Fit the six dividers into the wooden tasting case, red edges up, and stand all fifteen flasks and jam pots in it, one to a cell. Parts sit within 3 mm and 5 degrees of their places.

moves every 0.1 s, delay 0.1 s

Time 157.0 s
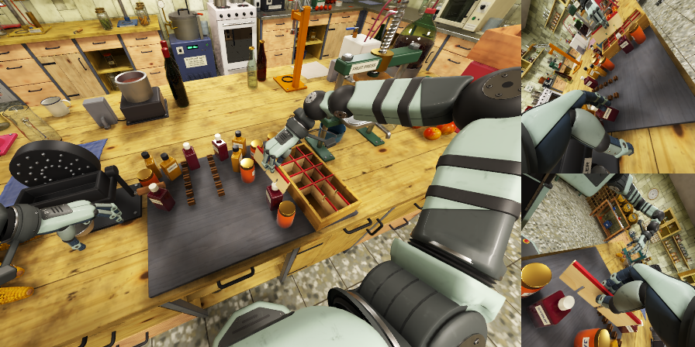C550 R512604343483599499423486437000t513533604i520545606m506547605r492536549e577533307 L407605296500600501441501419070t512502605i520420605m506419605r492466555e375559212 E479550

R523498498501482497500
R523499499501481497500
R523500499501481497500
R523500498501482497500
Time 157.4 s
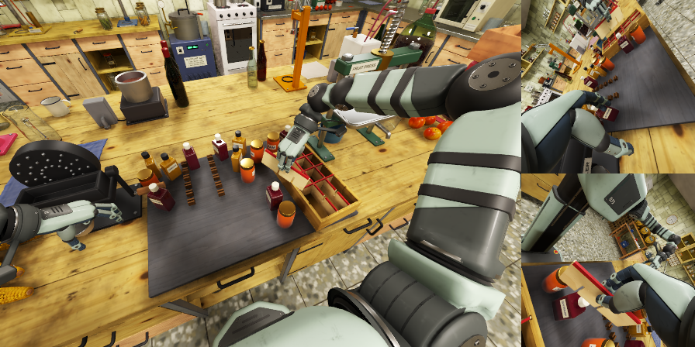C550 R521603343488599497441490420000t513533604i520545606m506547605r492536549e570529307 L407605296500600501441501419070t512502605i520420605m506419605r492466555e375559212 E479550

R523500498501482497500
R523501498501482497500
R523502498501482497500
R523502498501482497500
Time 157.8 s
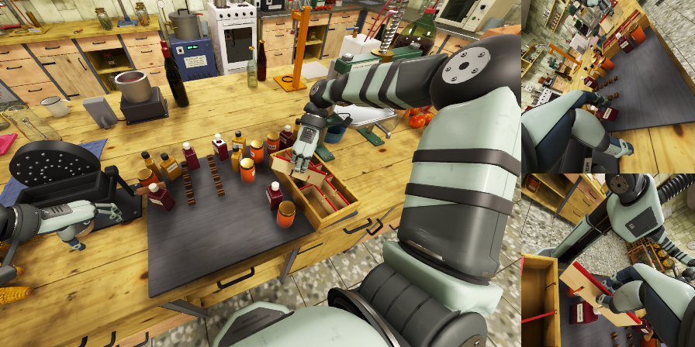C550 R533604342493600496468494406000t513533604i520545606m506547605r492536549e561525307 L407605296500600501441501419070t512502605i520420605m506419605r492466555e375559212 E479550

R523503498501482497500
R523504498501482497500
R523505498501482497500
R523506498502482497500
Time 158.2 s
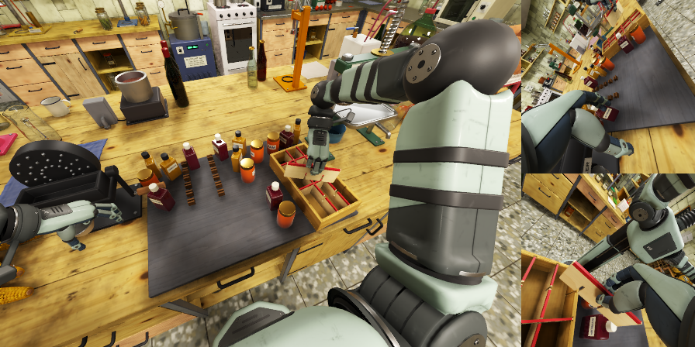C550 R543605342499600496495496400000t513533604i520545606m506547605r492536549e549522307 L407605296500600501441501419070t512502605i520420605m506419605r492466555e375559212 E479550

R523508498502482497500e465506504
R524511498501482497500e462512507
R524514498501482497500t501505499m499496498e458518508
R521519498501483497500e457525510
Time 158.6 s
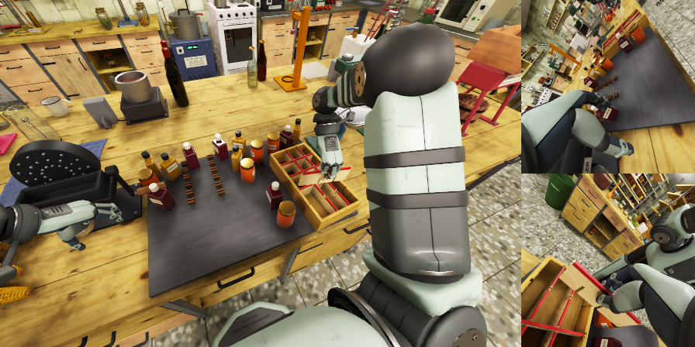C550 R552609342504600498519498402000t513533604i520545606m506547605r492536549e532527309 L407605296500600501441501419070t512502605i520420605m506419605r492466555e375559212 E479550

R518523498501485498500e461531511
R512523498500490499500e473529510
R507519498500496499500e486523509
R504511499
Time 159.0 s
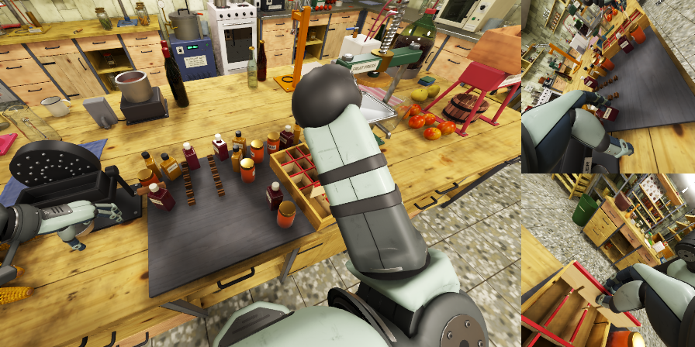C550 R559619341507600500537497407001t513532605i520545606m505546605r492536549e520538313 L407605295500600501441501419070t512502605i520420605m506419605r492466555e375559212 E479550

hold
hold
hold
hold
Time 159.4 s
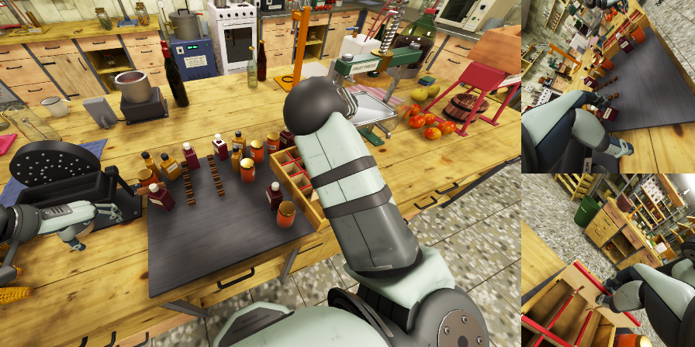C550 R559621341508600500537498407001t513532605i520545606m505546605r492536549e519539313 L407605295500600501441501419070t512502605i520420605m506419605r492466555e375559212 E479550

hold
R501501499501499501500
R501504498502496502500
R500505498503496502500
R500505499e492509501
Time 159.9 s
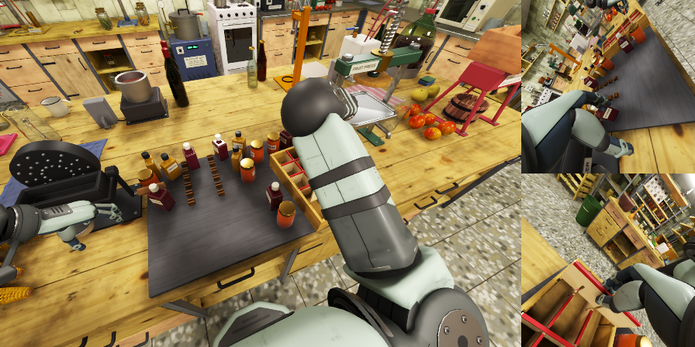C550 R559622341506600503540500408001t513532605i520545606m505546605r492536549e516540312 L407605295500600501441501419070t512502605i520420605m506419605r492466555e375559212 E479550

R501505499500499500500e497509503
R501506499
R502506499500500500500
R502504499
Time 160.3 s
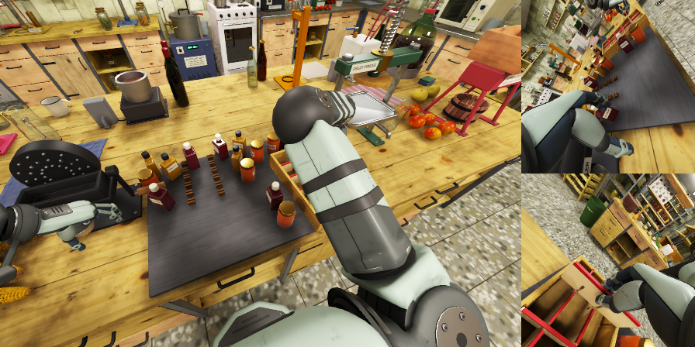C550 R559625341506600503541501409001t513532605i520545606m505546605r492536549e515543313 L407605295500600501441501419070t512502605i520420605m506419605r492466555e375559212 E479550

hold
hold
R501504499t501508497i499495498
R501508499501500500500t501511496i498494497m500495497r500500499
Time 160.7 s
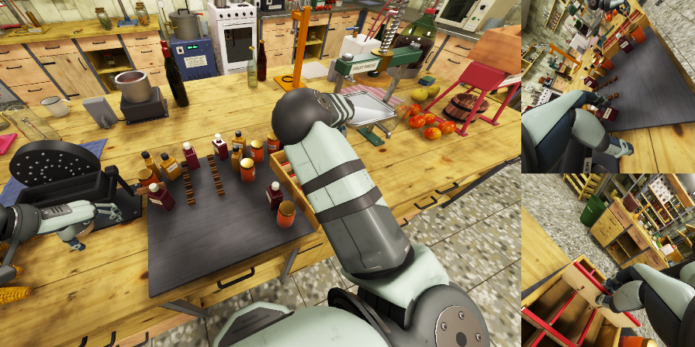C550 R559626341506600504541501409000t513533605i520545606m505546605r492536549e515544313 L407605295500600501441501419070t512502605i520420605m506419605r492466555e375559212 E479550

R501512499
R501514499
R501514499m500495498r500501499
R501514499i499494498
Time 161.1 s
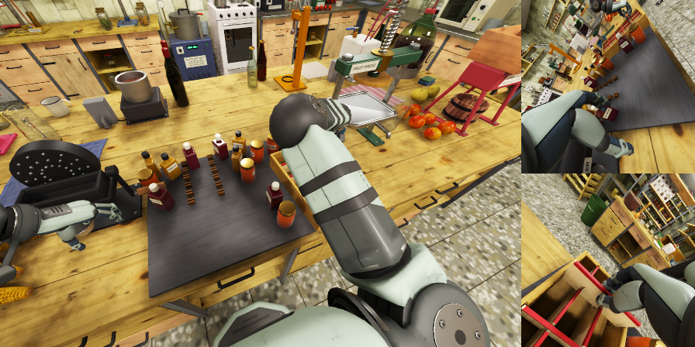C550 R559631341506600504541502409000t512533604i520545605m505546604r492536548e514547315 L407605295500600501441501419070t512502605i520420605m506419605r492466555e375559212 E479550

R501515499
R501514499t501508497i499495498m500496498
R501511499t500503499i499498499m500499499
R501508499t500499500i499500500m500501500
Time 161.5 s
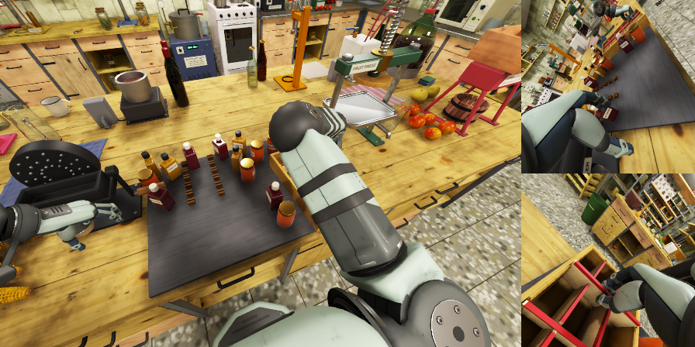C550 R559637341506600504541501409000t512533604i520545605m506546605r492537547e514551316 L407605295500600501441501419070t512502605i520420605m506419605r492466555e375559212 E479550

R501504499i500501500
Rt500499500i500501500m500501500
Rt500499500i500502500m500501500
Rt500497500i500503500m500503500
Rt500496500i500504500m500504500
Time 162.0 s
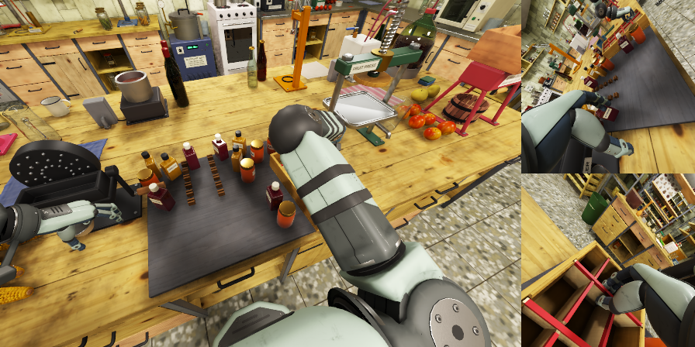C550 R559639341506600504541502409004t512531605i519547605m506547605r492537547e514552317 L407605295500600501441501419070t512502605i520420605m506419605r492466555e375559212 E479550

Ri500504500r500499503
Rr500498505
R501493499m500501500r500498506
R501485499m500501500r500499505
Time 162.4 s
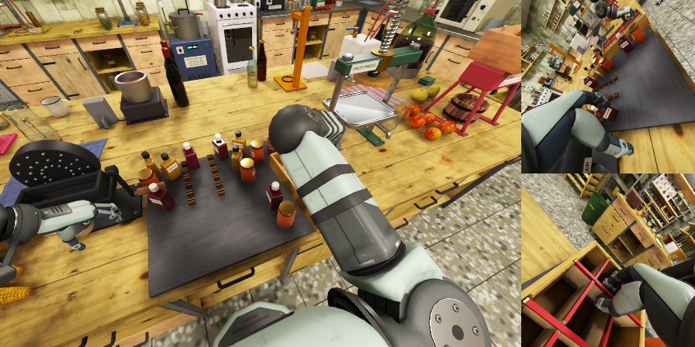C550 R559638341506600504541501409011t512527604i519551605m506551605r492535551e514551316 L407605295500600501441501419070t512502605i520420605m506419605r492466555e375559212 E479550

R501480499500501500500r500499503
R500479499500502500500i500501500
R499482499500506500500t501496500i500504500m500504500r500500501
R497487500500510501500t501492500i500508500m500507500r500500501
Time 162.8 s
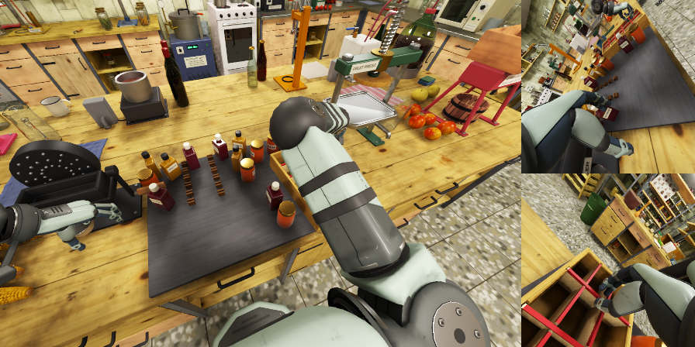C550 R558630341506600504539502408012t512527604i519552605m506552605r492534555e516545315 L407605295500600501441501419070t512502605i520420605m506419605r492466555e375559212 E479550

R496490501500514501500t500489500i500510500m500510500
R495491500500518501500t500488500i500511500m500511500
R495491500500519501500t500488500i500511500m500512500
R495491500501519501500t500488500i500511500m500512500
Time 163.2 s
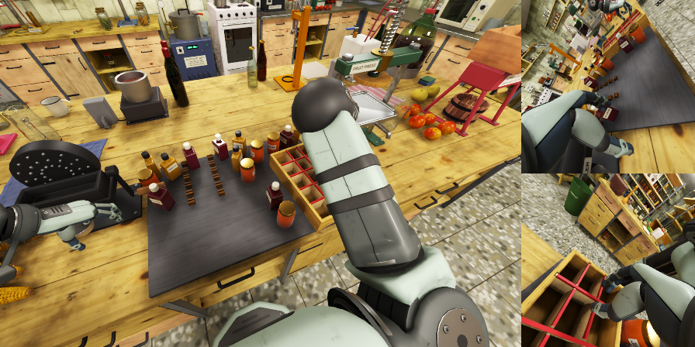C550 R556625342506600503513502401039t513514605i519565605m506565605r492534555e528538316 L407605295500600501441501419070t512502605i520420605m506419605r492466555e375559212 E479550

R495491500501519501500t500488500i500512500m500512500
R494491500500519501500t500488500i500512500m500511500
R494492500500519501500m500508500
R494493500500519501500
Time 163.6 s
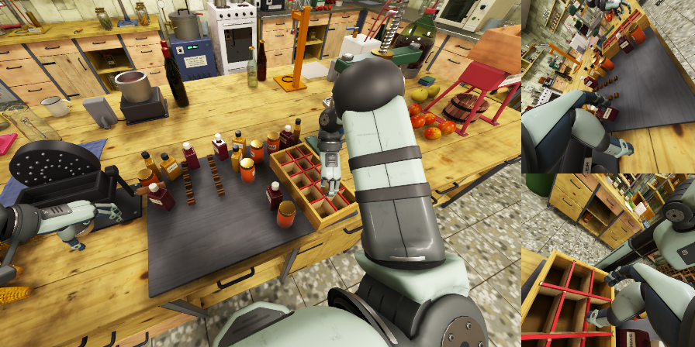C550 R553622342505600502487503401064t512501605i520578605m506578605r492534555e542533315 L407605295500600501441501419070t512502605i520420605m506419605r492466555e375559212 E479550

R494493500500519501500
R494492500500519500500
R494492499500519500500
R494492499501519501500
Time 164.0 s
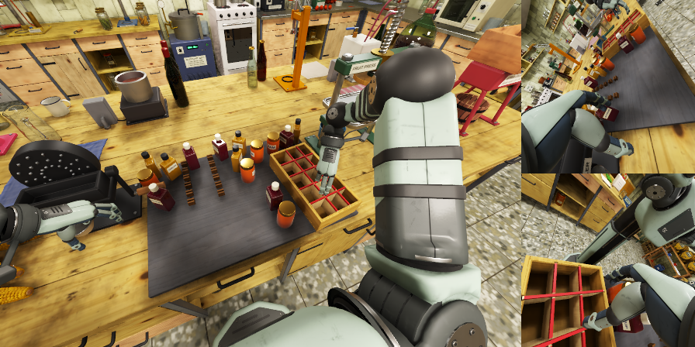C550 R550619342505600501459503409070t512498605i520580605m506580605r492534555e552530313 L407604295500600501441501419070t512502605i520420605m506419605r492466555e375559212 E479550

R494493500501519501500
R494493500500519501500
R494493500500518501500
R494493500501518501500
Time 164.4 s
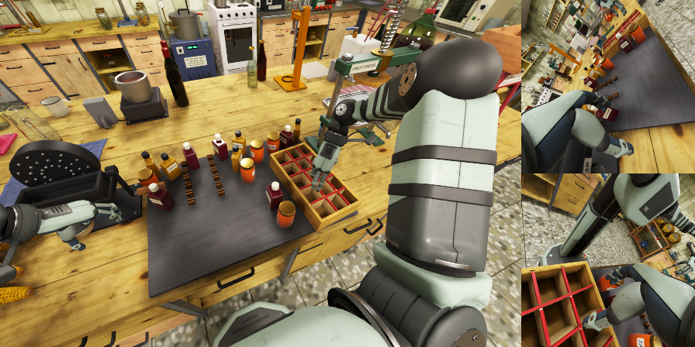C550 R547616343504600500435503424070t512498605i520580605m506581605r492534555e560527309 L407604296500600501441501419070t512502605i520420605m506419605r492466555e375559212 E479550

R494493500501519501500
R494492500500519501500
R494492500500519501500
R494493500501519500500
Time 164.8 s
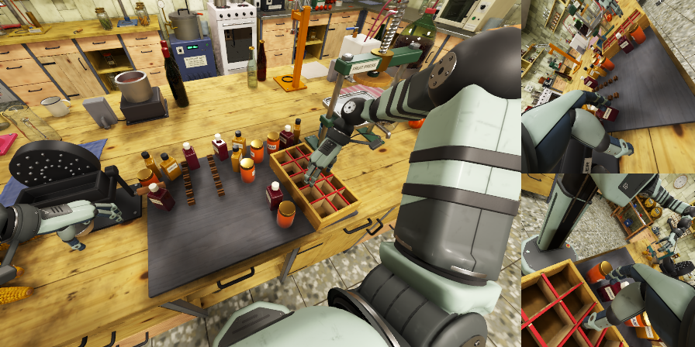C550 R544612343502600500414502449070t512498605i520580605m506581605r492534555e564523304 L407604296500600501441501419070t512502605i520420605m506419605r492466555e375559212 E479550

R494493500501519500500
R493493500500518501500
R494493500500518501500
R494493500500519501500
